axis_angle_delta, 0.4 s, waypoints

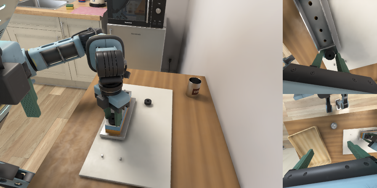R 398 -167 319, 0 0 -100, 0 100 0, 110. L 493 112 88, 0 0 -100, 75 -66 0, 39. Base. Camera 568 -329 529, 3 80 -60, 100 0 5

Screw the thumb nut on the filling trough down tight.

right position: 0.0 0.0 0.0
left position: 0.0 0.0 0.0; rotation: 0.00 0.00 1.00 48.2; gripper: 4.4
